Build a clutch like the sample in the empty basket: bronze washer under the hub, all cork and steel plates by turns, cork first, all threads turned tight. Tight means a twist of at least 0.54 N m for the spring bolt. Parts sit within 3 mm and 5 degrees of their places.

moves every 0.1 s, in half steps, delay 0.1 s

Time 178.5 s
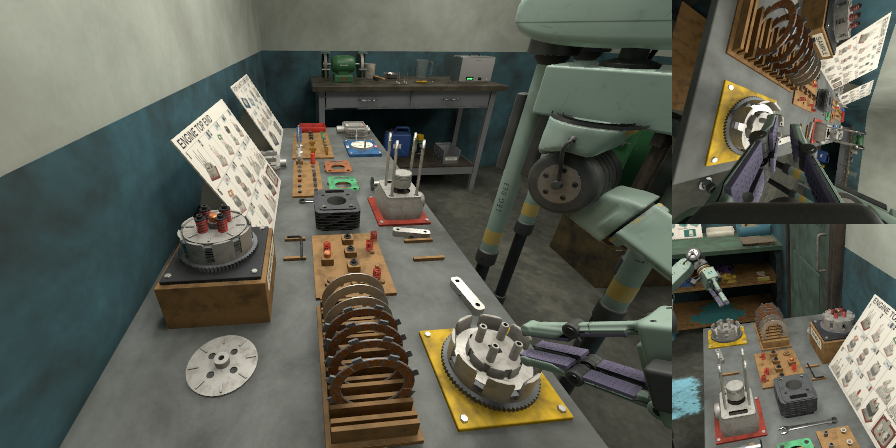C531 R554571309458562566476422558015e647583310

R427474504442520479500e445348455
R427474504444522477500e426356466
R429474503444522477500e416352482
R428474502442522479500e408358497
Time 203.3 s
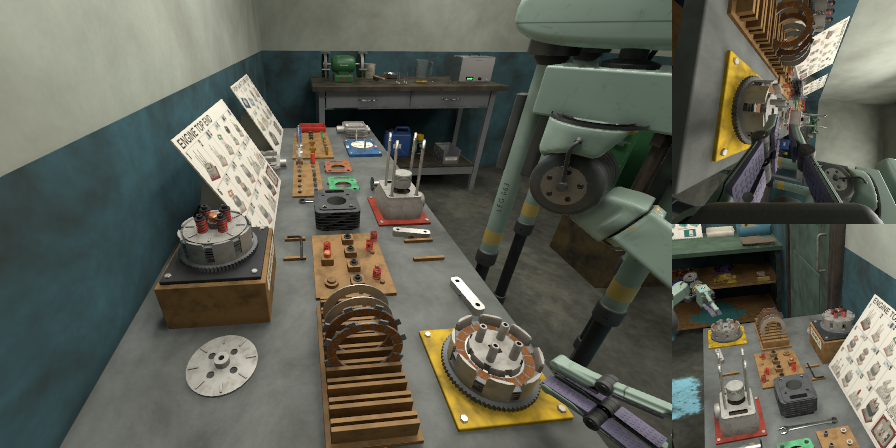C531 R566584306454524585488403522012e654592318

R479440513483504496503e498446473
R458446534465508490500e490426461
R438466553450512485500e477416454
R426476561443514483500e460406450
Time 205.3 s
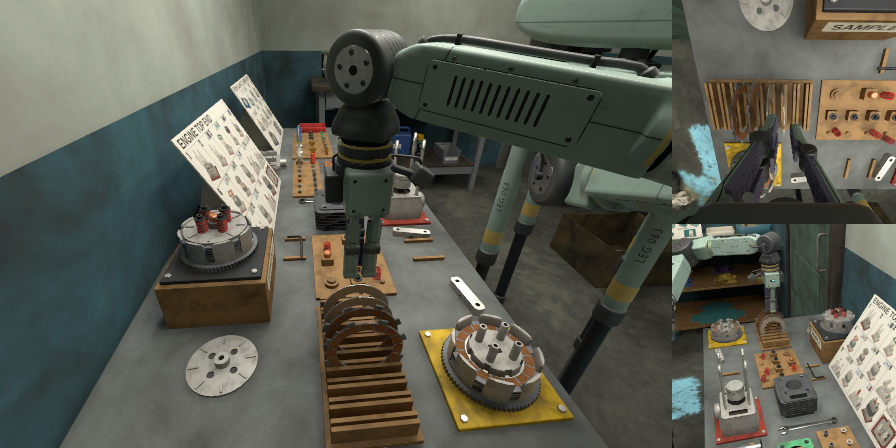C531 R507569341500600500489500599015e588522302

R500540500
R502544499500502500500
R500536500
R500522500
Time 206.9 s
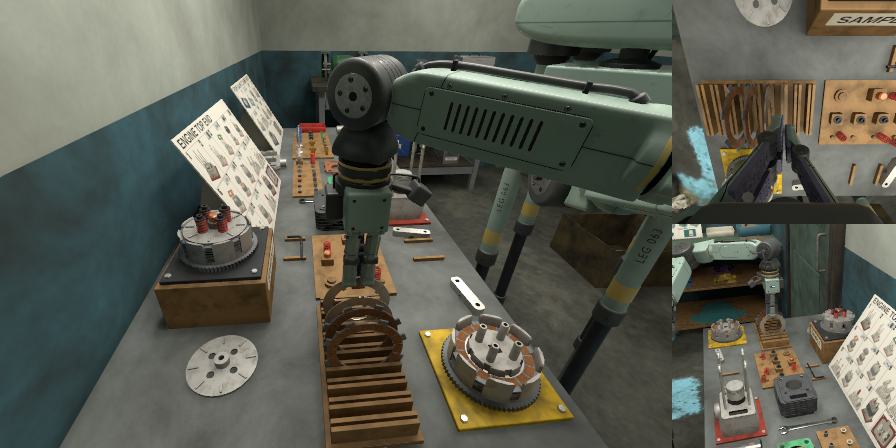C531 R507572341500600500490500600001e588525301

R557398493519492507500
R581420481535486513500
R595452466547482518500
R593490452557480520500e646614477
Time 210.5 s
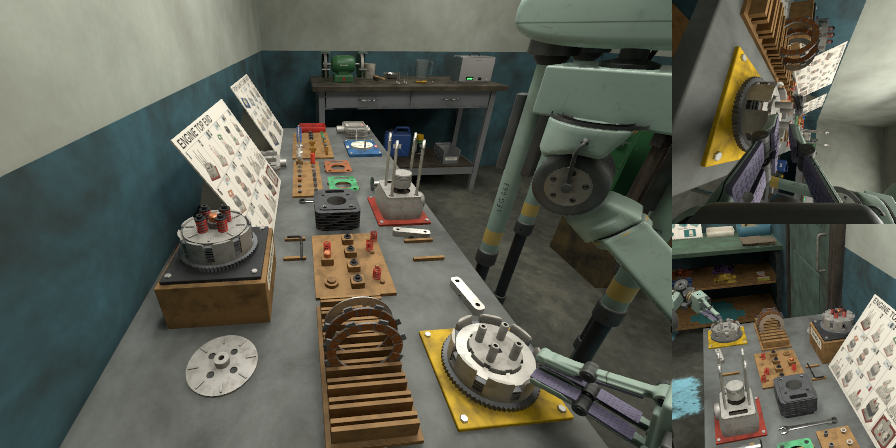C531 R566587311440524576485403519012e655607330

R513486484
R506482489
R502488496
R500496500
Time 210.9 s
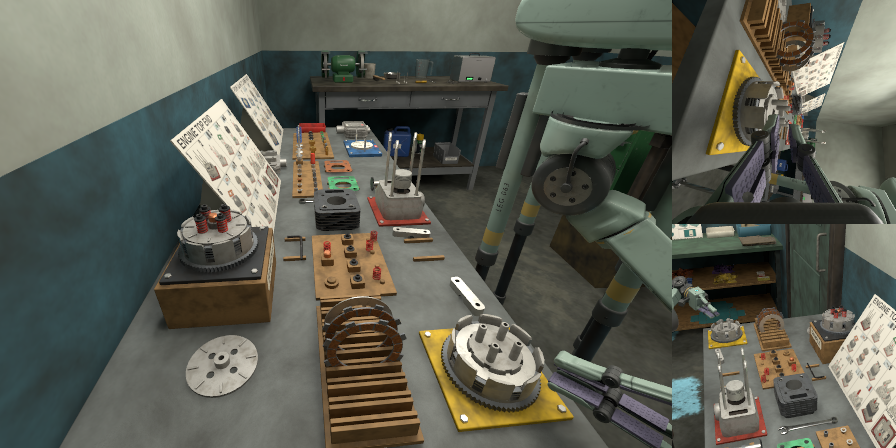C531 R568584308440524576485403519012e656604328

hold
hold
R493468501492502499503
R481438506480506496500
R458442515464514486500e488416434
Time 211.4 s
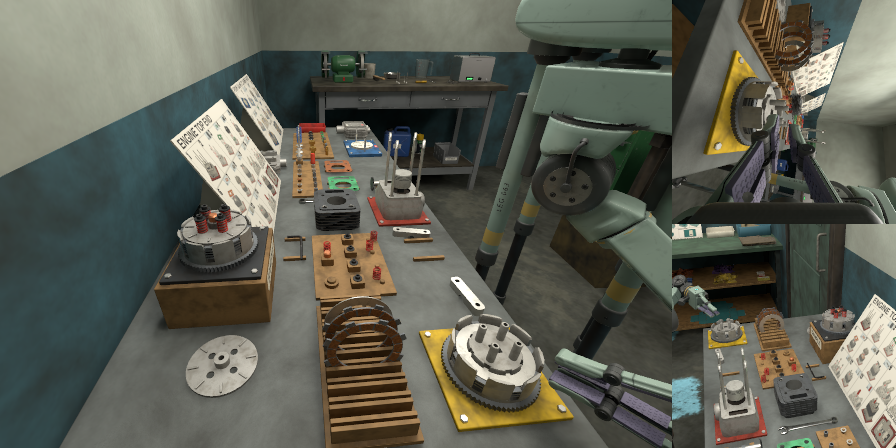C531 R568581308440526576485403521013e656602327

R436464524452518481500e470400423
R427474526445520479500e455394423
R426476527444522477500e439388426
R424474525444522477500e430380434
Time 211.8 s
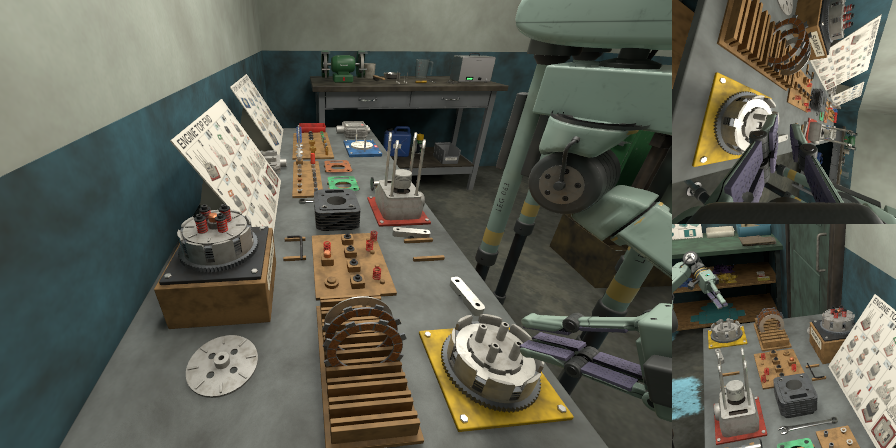C531 R556572312455558569477419553015e650581311

R427474523443520480500
R426472524442520479500
R427474526445520479500
R426474524445520479500e392374488
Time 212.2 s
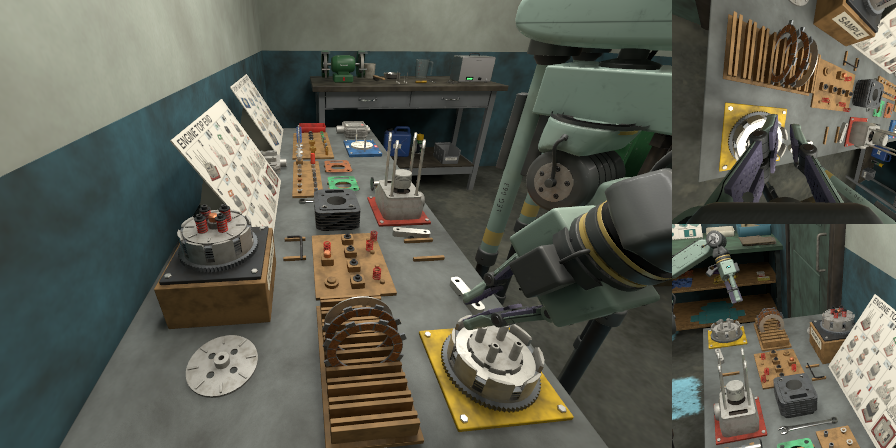C531 R539566318478588542478454586015e632554298

R425476523443520480500e396350511
R418494515456516485500e401384519
R412514507470512489500e397436518
R422532498485506495500
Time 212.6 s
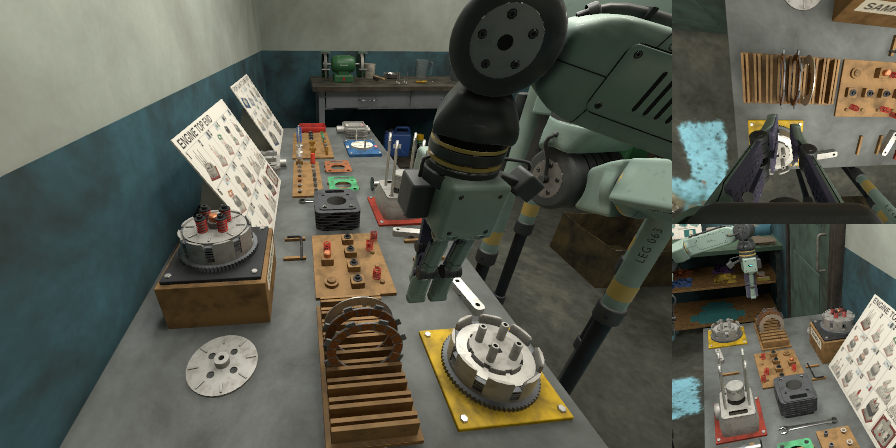C531 R523561322497600507487493599015e609527299

R444534496494502500500
R470522496
hold
hold
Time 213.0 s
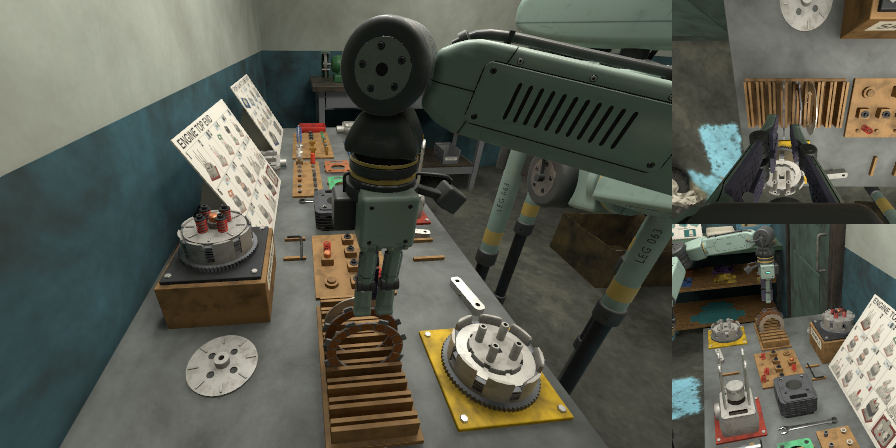C531 R510567322500600499490501600015e595525300

hold
hold
hold
R499520498
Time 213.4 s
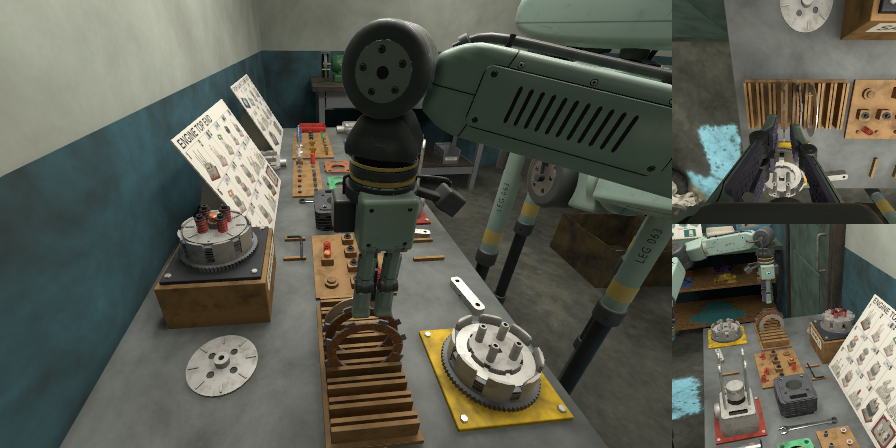C531 R510567322499600500490500600015e595526300

R499540498502498499500
R499546498
R497540500e502512496
R500522500e506504498
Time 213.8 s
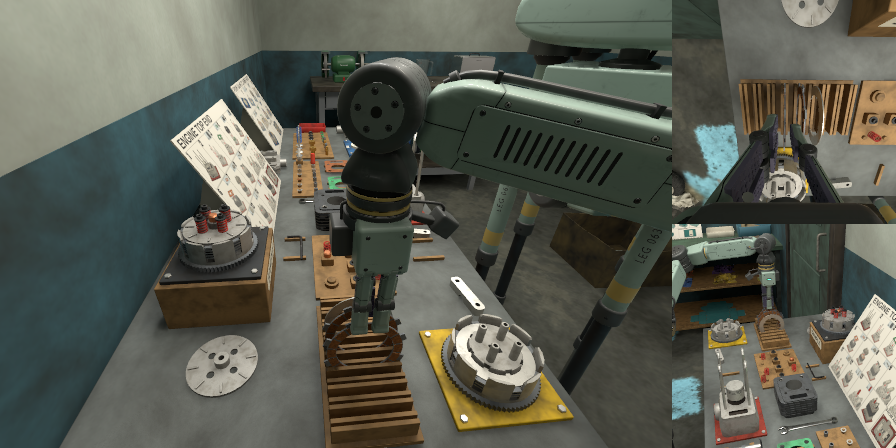C531 R509575322500600500489500599015e595529298

hold
R500500500
hold
R498500501500500500485
hold
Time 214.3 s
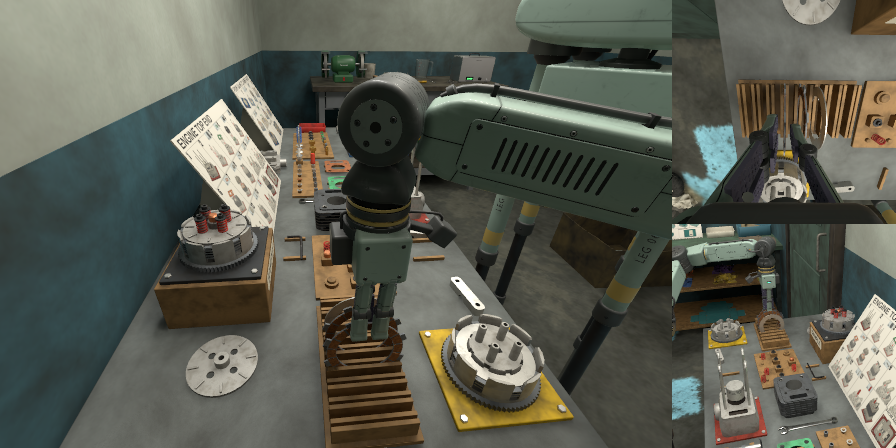C531 R509577322500600500489500599015e596530298

R500500500
hold
hold
hold
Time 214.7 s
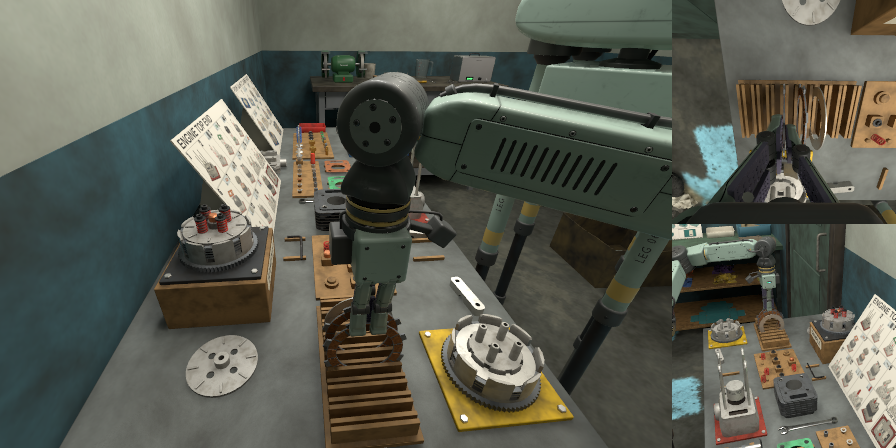C531 R509577322500600500489500599003e596530298

R500494500
R500460500
R506422500503500500500
R528400499510498502500e526464509
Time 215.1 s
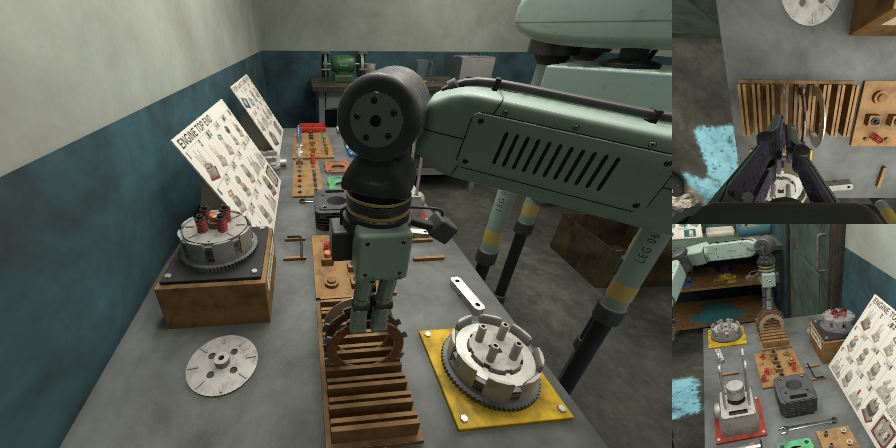C531 R509573322500600500489500599003e595528299

R553400494518496506500e554476504
R576422487532492510500e583514492
R591450480547488512500e613536490
R588490477557486514500e621556494
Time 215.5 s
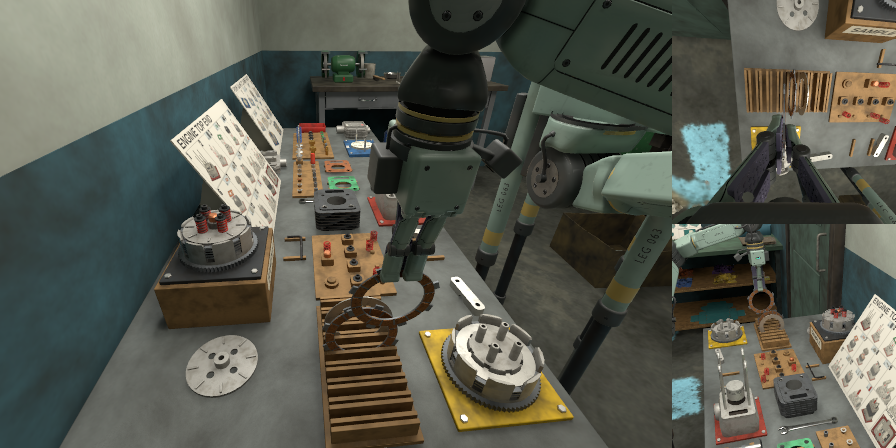C531 R520553321494599514486485598003e607525299

R580518476561486516500e615590496
R578536478565484518500e603622501
R577540479564484516500e595634513
R578544480562484517500e590636528
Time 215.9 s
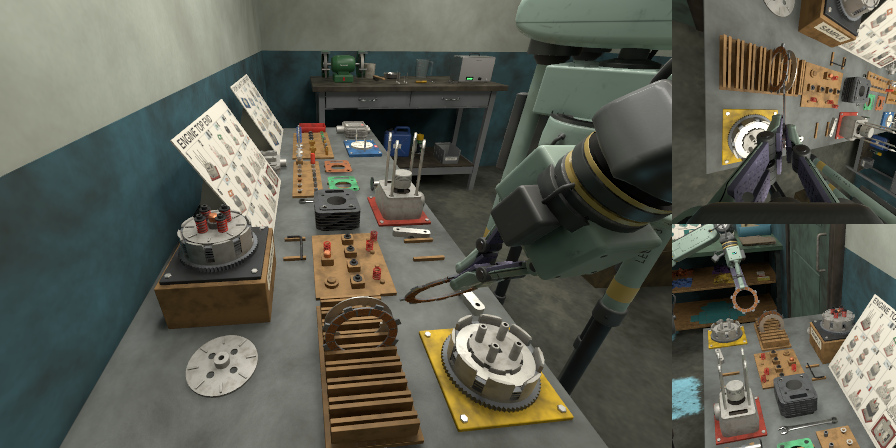C531 R538555316479582553481444580003e631543299

R575546483561486519500e581632542
R572546488560486517500e567626550
R567548492557488514500e555620558
R550554497542492512500e537594552
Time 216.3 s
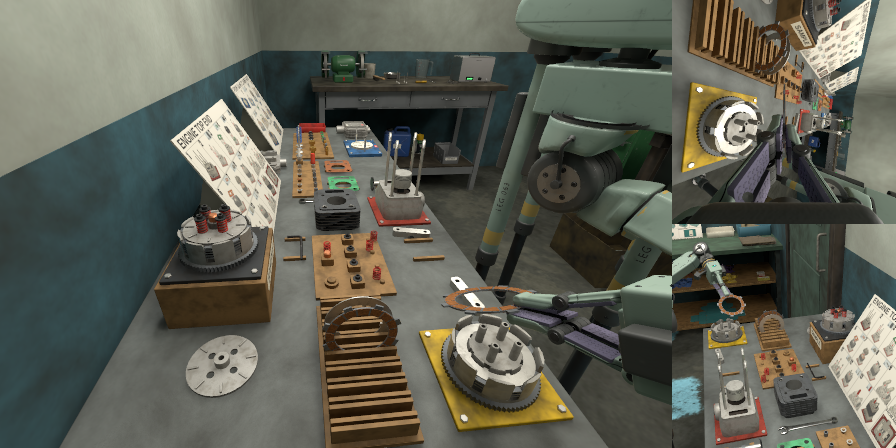C531 R554564313461546580484411544003e649572307

R533562498528494508500
R516560500514498504500
R506556500
R500532500499500498500
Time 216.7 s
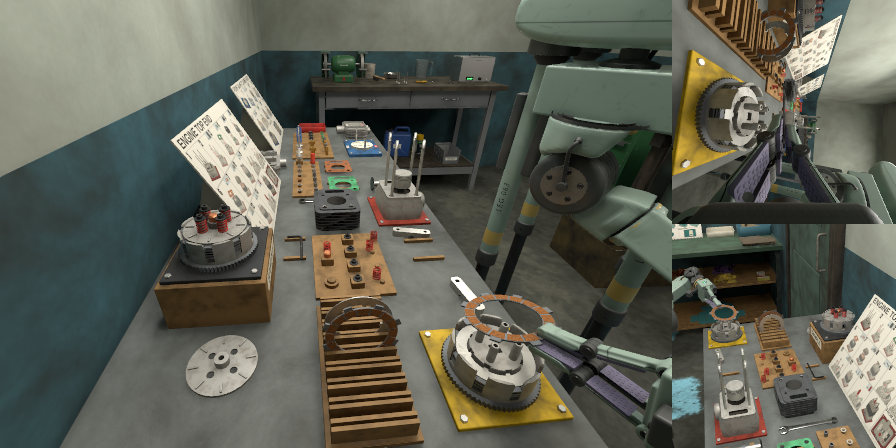C531 R562577312454523586489403521003e654590317

R500510500
hold
hold
R500514500
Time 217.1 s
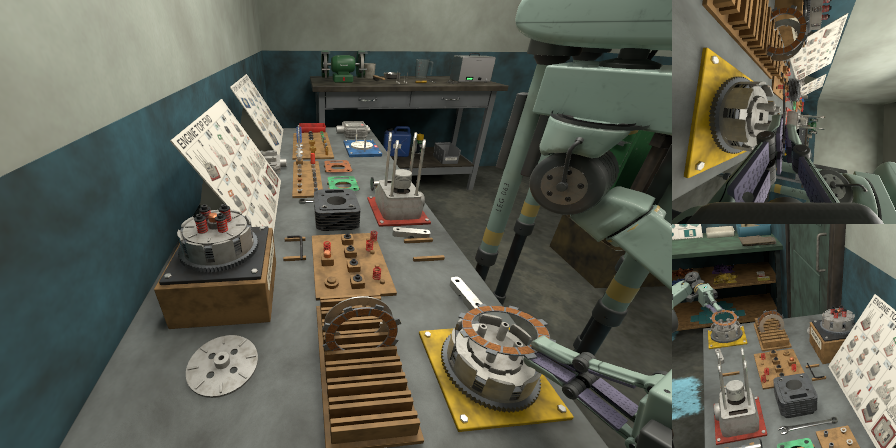C531 R562581312454524586489403521003e654592318

R500528500
R500532500e501512507
R500530500e502506506
R500518500e501504504
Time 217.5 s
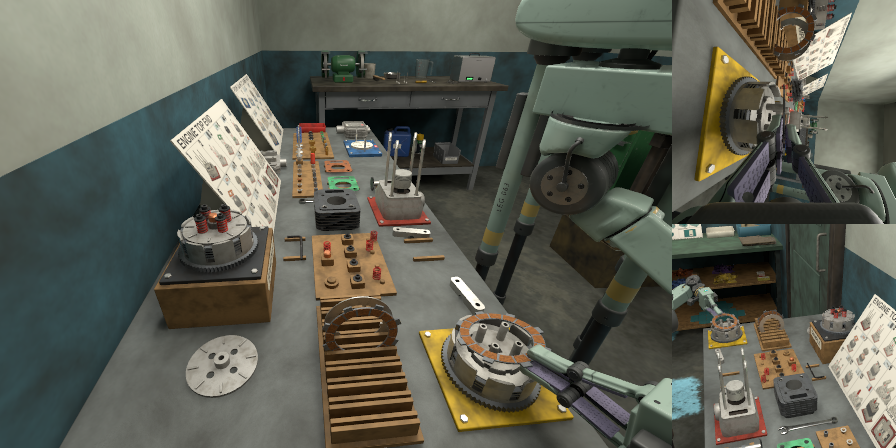C531 R562586312454524586489403521003e654594320

hold
R502500499499500498500
hold
R500500500500500500510
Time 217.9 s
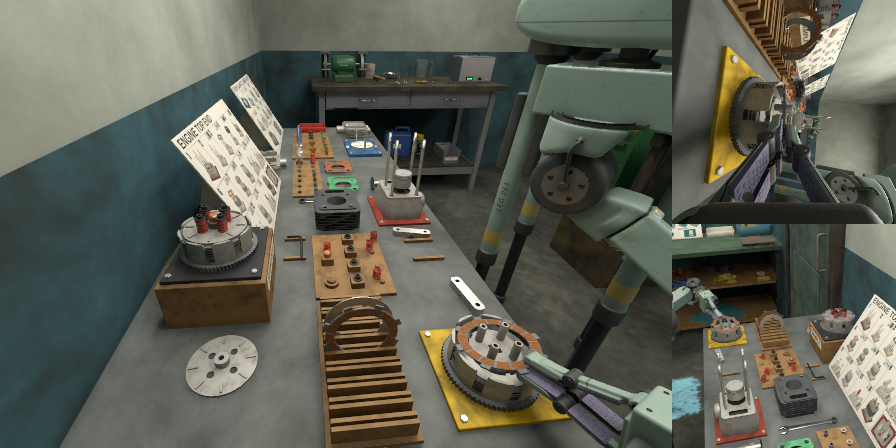C531 R562588312454524585488403522003e654595320

R500500500500500500506
hold
hold
R502498499
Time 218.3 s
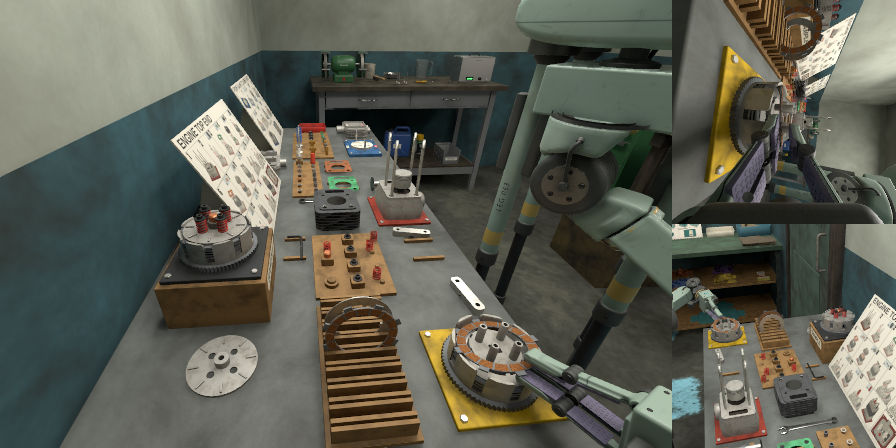C531 R562588312454525585488403522012e654595320

R506496492
R511494482
R513492478
R511490480
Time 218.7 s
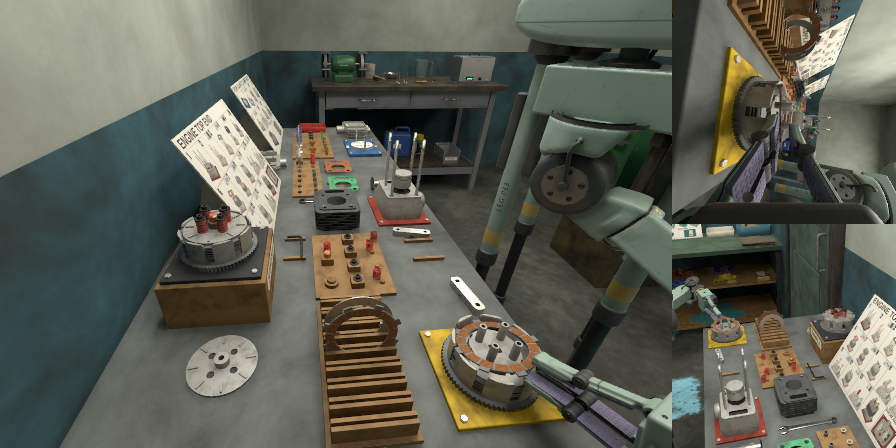C531 R564587310454525585488403522012e654594320

R507486484
R505482490
hold
R502496499
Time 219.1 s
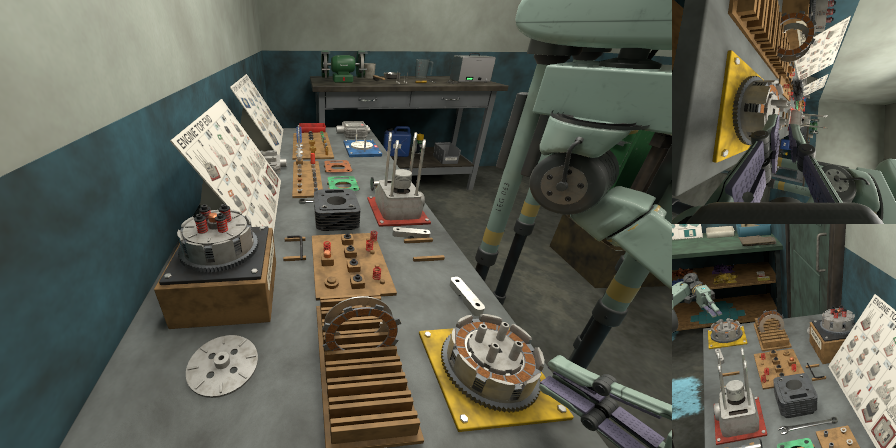C531 R566584307454525585488403522012e654592318

hold
hold
R491468505495502497503
R479440510485504495503e495446470
R458444528465510490503e483424456
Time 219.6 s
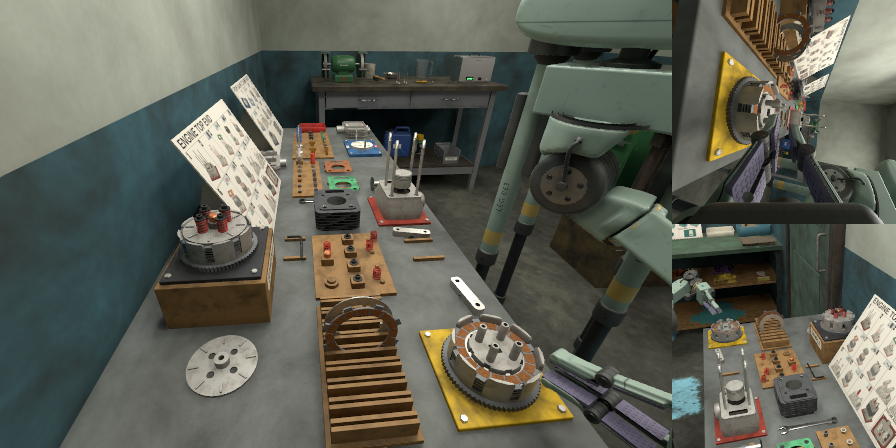C531 R564579307455528585487404525013e654590317

R437466543450514485500e472416453
R430476550444514484500e461408452
R427476550442516484500e451396452
R427474550440516483500
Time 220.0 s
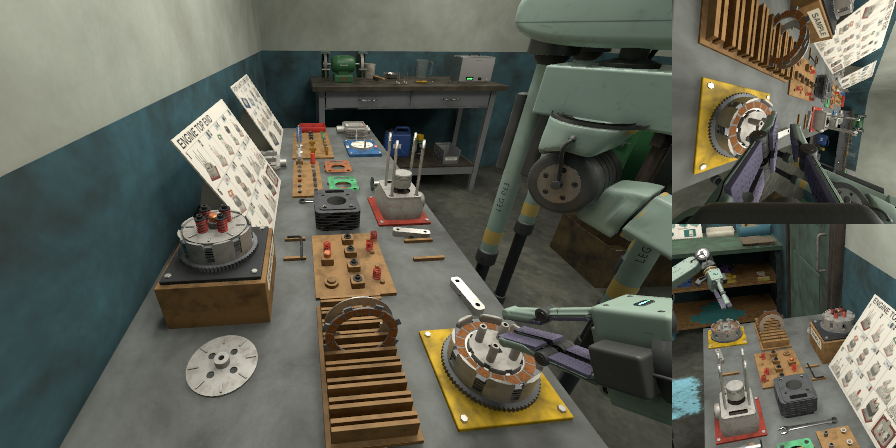C531 R551571316469562572482421559015e648571307

R427474550440514483500
R428476548440514486500
R427474547440514486500e399372487
R427474547442514484500e386368503
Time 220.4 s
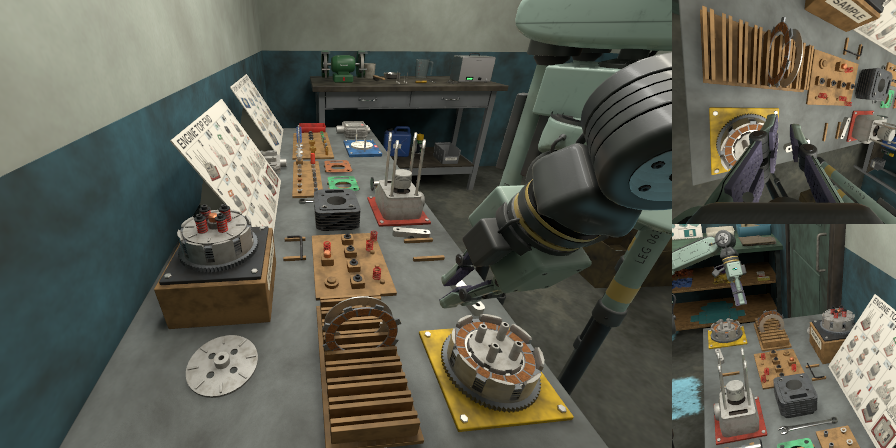C531 R535566326486591540483458589015e631546298

R426478545444514484500e375376518
R421498534458512488500e382416522
R415518518471508494500
R426532506485504497500
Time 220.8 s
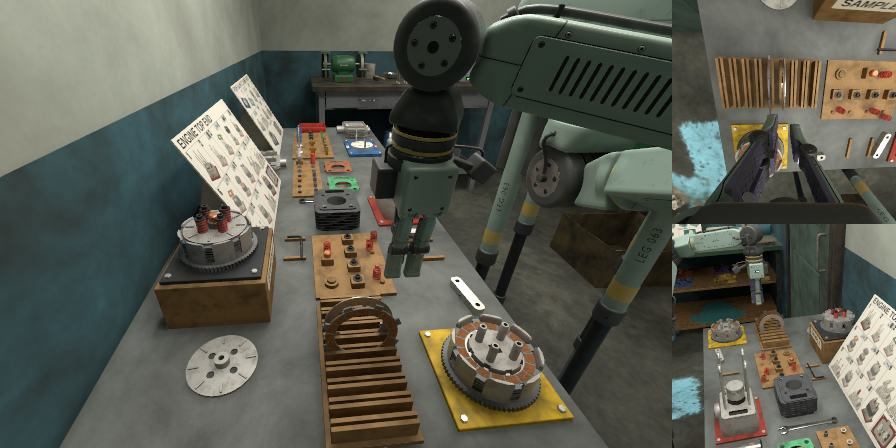C531 R518563335499600505489495599015e605521301

R443534499
R469522495
hold
hold
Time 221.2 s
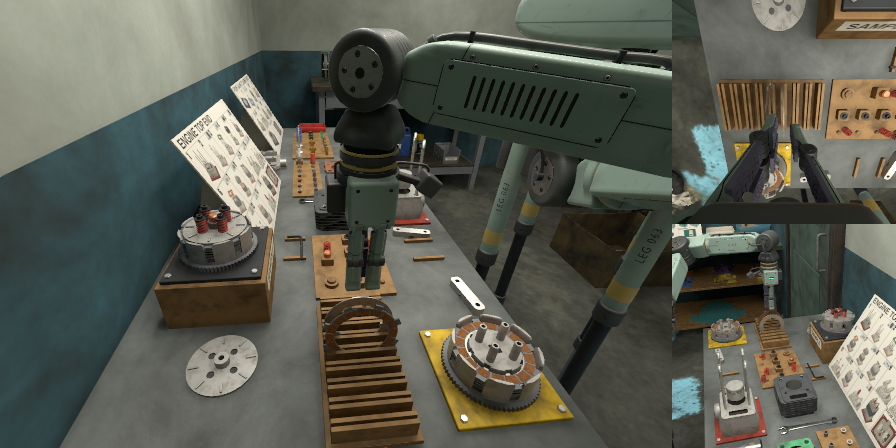C531 R508568335500600500490500600015e591520302

hold
R500522500500498500500
R501540502e502510496
R500544500
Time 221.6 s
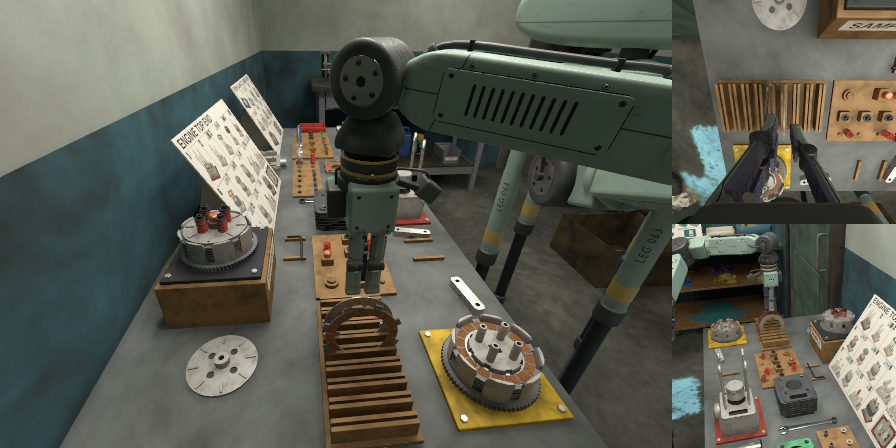C531 R508572335500600500490500599015e591521302

R502538499
R502524499
hold
hold
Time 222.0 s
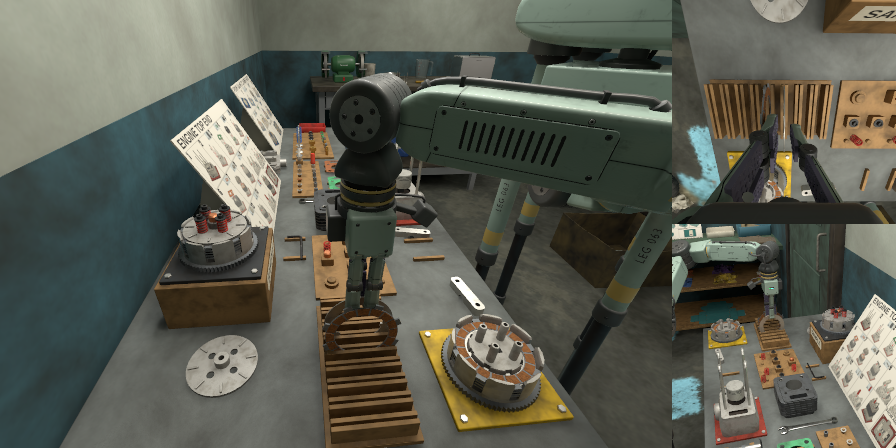C531 R508578335500600500490500599015e592524301

R500498500500500500485
hold
hold
hold
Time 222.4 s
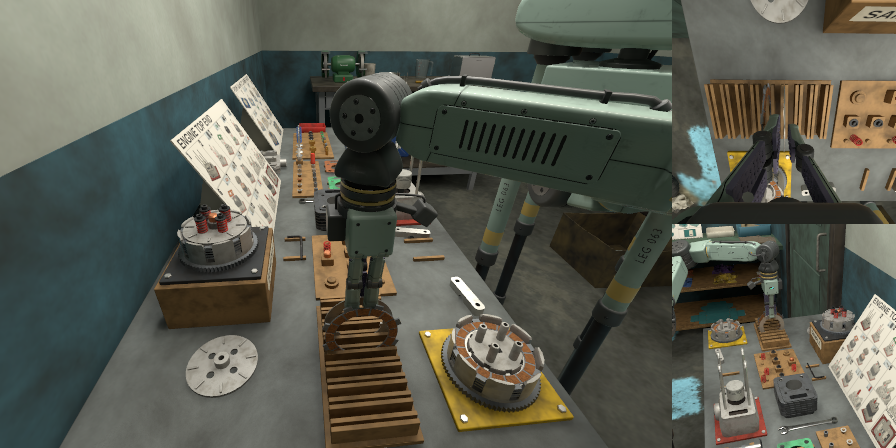C531 R508578335500600500490500599006e592524301

hold
hold
R500494500
R501460502
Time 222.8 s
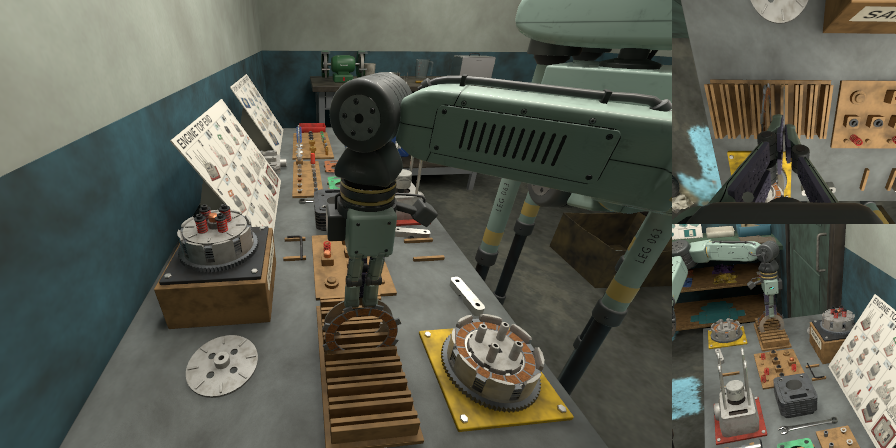C531 R508578335500600500490500599001e592524301

R506420500e508464512
R528398499508496503500e536464508
R556398497519492507500e570484498
R581424483535486513500e605526484
